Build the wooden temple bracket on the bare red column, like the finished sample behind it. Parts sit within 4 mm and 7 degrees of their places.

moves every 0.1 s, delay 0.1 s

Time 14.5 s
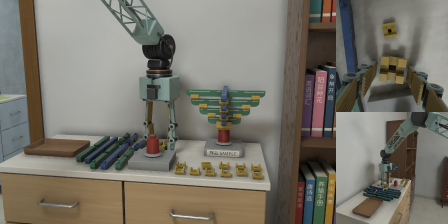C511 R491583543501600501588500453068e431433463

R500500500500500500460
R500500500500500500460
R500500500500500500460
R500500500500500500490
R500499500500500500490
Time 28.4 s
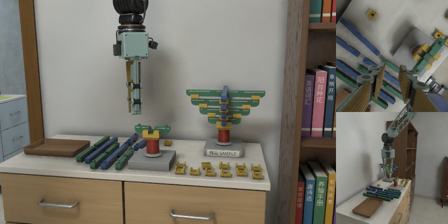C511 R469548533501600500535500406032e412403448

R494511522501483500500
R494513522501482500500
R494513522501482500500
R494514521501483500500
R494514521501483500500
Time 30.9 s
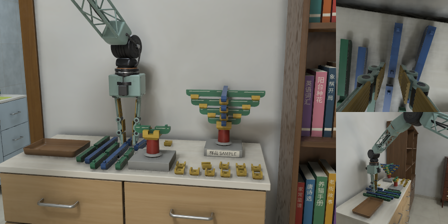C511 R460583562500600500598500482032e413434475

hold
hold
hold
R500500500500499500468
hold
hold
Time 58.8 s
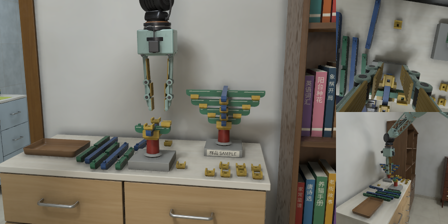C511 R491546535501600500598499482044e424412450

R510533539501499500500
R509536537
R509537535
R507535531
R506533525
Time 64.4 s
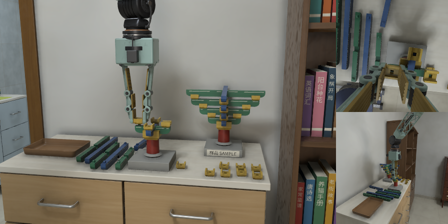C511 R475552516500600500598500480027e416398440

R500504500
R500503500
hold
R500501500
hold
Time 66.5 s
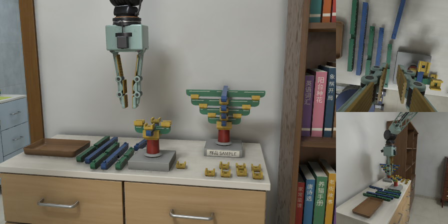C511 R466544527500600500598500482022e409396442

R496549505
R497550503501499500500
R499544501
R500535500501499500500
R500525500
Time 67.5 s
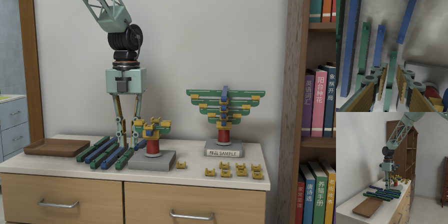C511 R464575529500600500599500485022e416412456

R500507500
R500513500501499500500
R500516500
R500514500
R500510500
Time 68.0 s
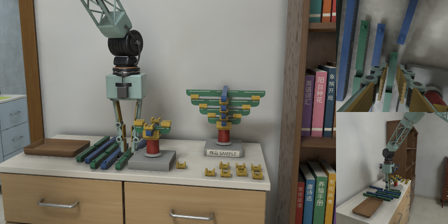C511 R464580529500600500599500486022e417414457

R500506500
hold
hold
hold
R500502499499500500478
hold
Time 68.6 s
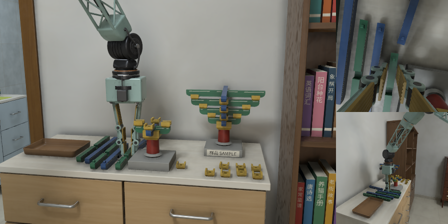C511 R464582529500600501599500486022e417415458

hold
R500501500
hold
hold
R500499500
R500493500
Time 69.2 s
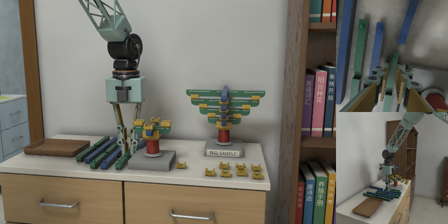C511 R464583529501600500599499486015e417415458

R500486500
R498480498500496500500
R496477497500491500500
R494473495500487501500
R493472493499483501500
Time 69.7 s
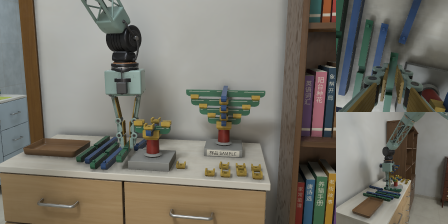C511 R463575528501600501600499492015e415410455

R493471493499481500500
R493471493499481500500
R494471492499482501500
R495472492499482501500
R496472491499481501500
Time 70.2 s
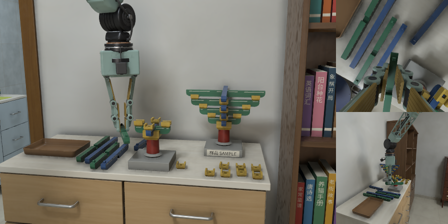C511 R459559524501600501596499527015e409400447

R497471491499481500500
R499471491499481500500
R500471491499482500500
R502472490499482501500
R505472489499481501500
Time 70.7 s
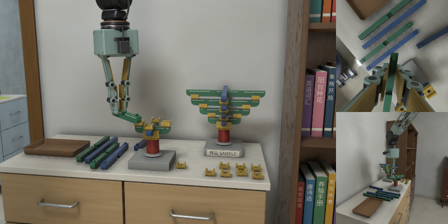C511 R458543519501600501581499559015e404391438

R509474489499481500500
R513478489499482500500
R519490491499482500500
R524505495499481500500
R523517500499481500500
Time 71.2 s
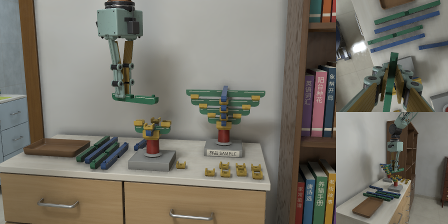C511 R464531513500600500555499584015e404386431

R518523503500482500500
R513522505501484499500
R510519505501487498500
R506514503501491498500
R503510502500494499500
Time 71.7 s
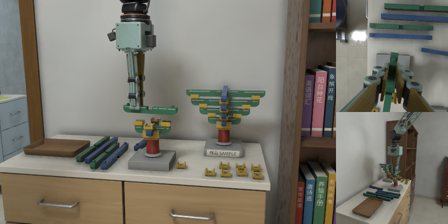C511 R474542515500600500524500597015e413394437

R501504501500497500500
hold
hold
R500504500501500499500
R500508500
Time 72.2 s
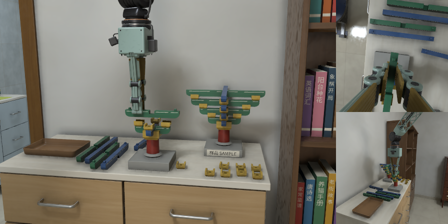C511 R474544515500600500520500598015e414395437

R500508500
R500506500501500500500
R500505500
R500504500
R500503500
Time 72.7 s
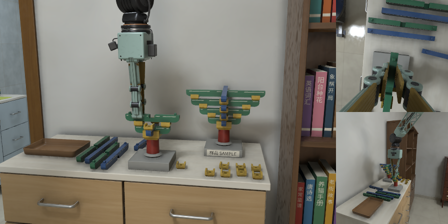C511 R474548515501600501520498598015e414396438

R500502499
R500502500
R500501500
hold
hold
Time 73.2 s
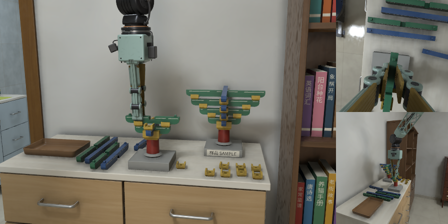C511 R474549515501600501520498598015e414396438

hold
R500500500500500500511
hold
hold
hold
R500496500
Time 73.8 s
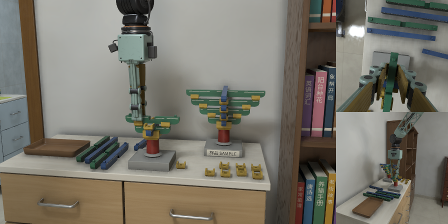C511 R474549515501600502520498598026e414396438

R500490500
R500484501500503500500
R500482503500508500500
R500484507500513500500
R499486514500517500500
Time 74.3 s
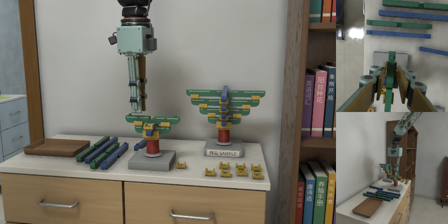C511 R474541517501600502531498595026e412394436

R499492520500518501506
R500500523500519501500
R500507524500519500500
R499511523500518500500
R499512523500518500500
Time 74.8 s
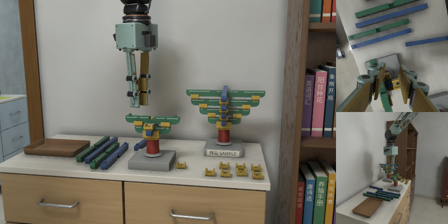C511 R474541527500600501559499581032e413398442

R500513521501519500500
R500514520501519500500
R499514520501518500500
R499516520501518500500
R499517519501518500500
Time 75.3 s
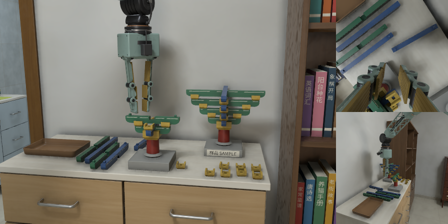C511 R473549540500600500586500552032e415409453

R500517518501519499500
R500518518501519499500
R500518517501518500500
R500519516501518500500
R500519516501519500500
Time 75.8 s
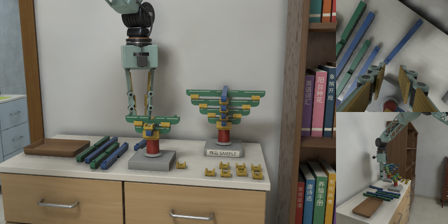C511 R473558548500600499598500522032e417417460

R499519515501519500500
R500521514501518499500
R499522512501518499500
R499521510501517500500
R500518507501515500500
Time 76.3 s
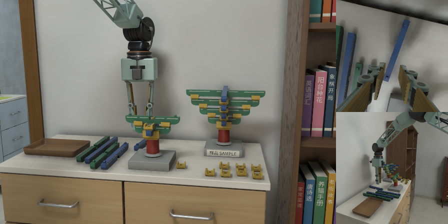C511 R472569556500600499599500486032e418427468

R500515504501512500500
R500510502501508500500
R500506500501504500500
hold
hold
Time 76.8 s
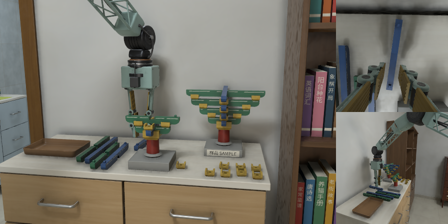C511 R473575558500600500595500470032e419432470

hold
hold
R501506500
R501513500499500499500
R500517500
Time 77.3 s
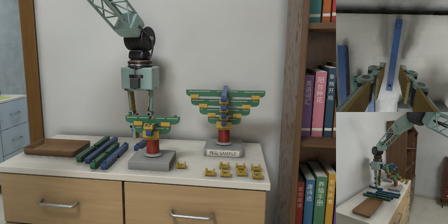C511 R473577558500600500595500470032e420432470

R499515500
R500509500
R500505500
R500502500
hold
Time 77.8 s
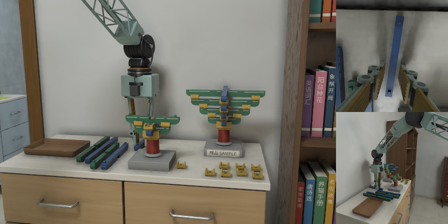C511 R473583558501600499595499470032e420436472

hold
R500500500500500500468
hold
hold
hold
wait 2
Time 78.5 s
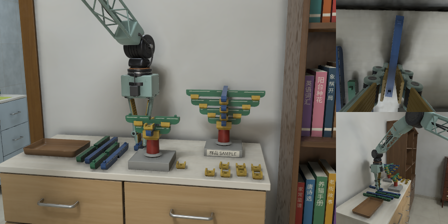C511 R473583558501600499595499470015e420436472

R500496500
R500489500501500500500
R500479500
R500468499
R500459496499499501500
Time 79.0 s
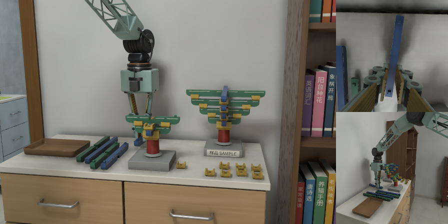C511 R473576558501600501595499470015e419432471

R502452490499498501500
R504449483499497501500
R505451476
R506457469499498501500
R508463461499498501500
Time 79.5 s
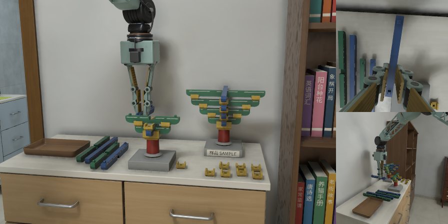C511 R474551549501600501596500474015e416417460

R509468456499498501500
R510475452498498501500
R510483449498497500500
R511490447
R510496449498498501500
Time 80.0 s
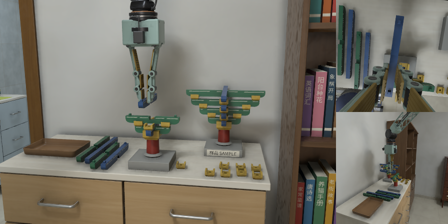C511 R480537524501600502598500478015e415399442

R509503456498498501500
R507509468
R504512481498499500500
R502510492
R501505497
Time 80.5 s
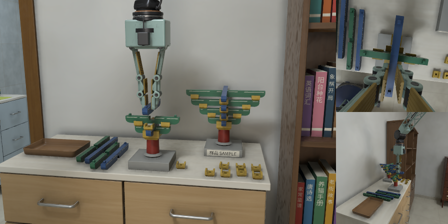C511 R484540507500600501598500481015e417392430

R500501499
hold
hold
R500504500499500500500
R500509500
R500511500
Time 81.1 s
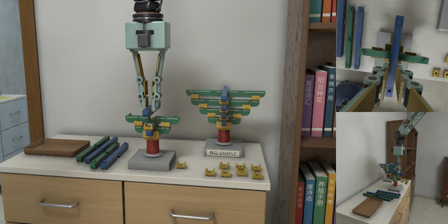C511 R484541506500600500598500481015e417393431

R500509500
R500507500
R500508500
R500508500
R500508500
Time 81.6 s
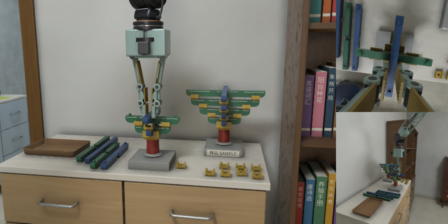C511 R484546506500600499598500481015e419395433

R500507500
R500505500
hold
hold
R500500500500500500511
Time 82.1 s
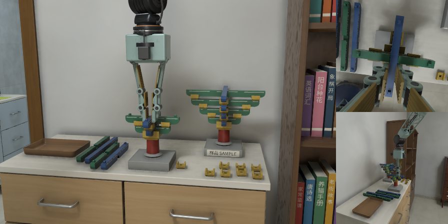C511 R484549506500600500598500481015e420396434

hold
hold
hold
hold
R500496500
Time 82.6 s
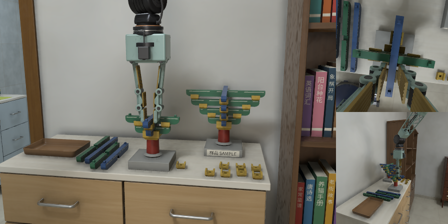C511 R484549506500600500598500481026e420396434

R500490500
R504482498
R511476495
R524484490
R537502484500500500506
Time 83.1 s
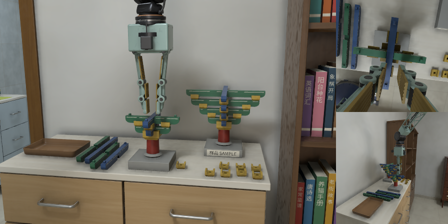C511 R487541505501600500598499481026e419394431

R545520481
R544527481
R541531482
R540534482
R538536483
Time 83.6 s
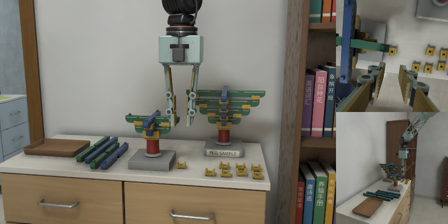C511 R510552495499600500598501481032e434403430

R536538484501499499500
R532537486
R526534489500500498500
R517526493
R510520496
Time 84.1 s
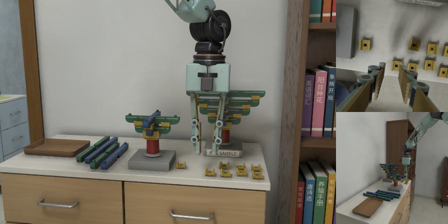C511 R526571488499600500598501482032e450417430

R504512497
R501505499
hold
hold
R500502500
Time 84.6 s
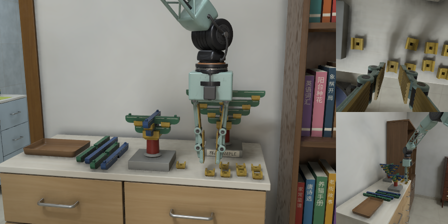C511 R528575487500600500598500482032e452420430

R500508500
R500515500
R501519501
R501517501
R500512500
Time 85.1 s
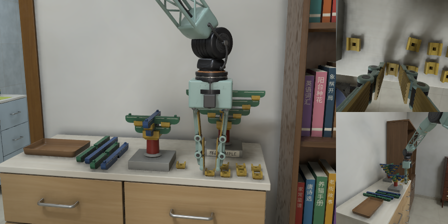C511 R528581488500600500598500482032e454423432

R499506500
R500502500
hold
hold
R500500500500500500468
hold
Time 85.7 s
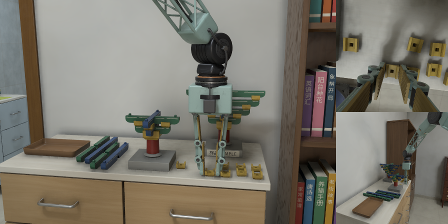C511 R528584488500600500598500482032e455425432

hold
hold
R500496500
R500489500
R497480500
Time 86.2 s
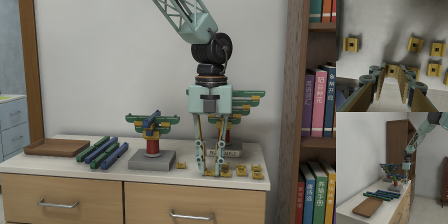C511 R528583488500600500598500482027e454424432

R493471501
R486463502
R477457504
R469458506
R464460506
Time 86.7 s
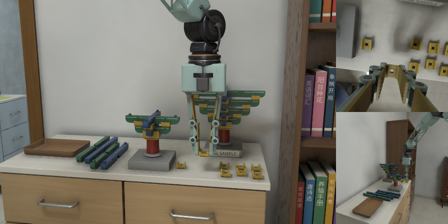C511 R521564489502600501598499482027e442409428

R462463507
R459465507
R457468507
R455471508
R456475508
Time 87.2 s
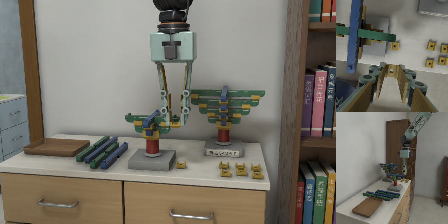C511 R501547492502600501598498482027e427396425

R460482507499501502500
R470491506
R481501504
R490506502
hold
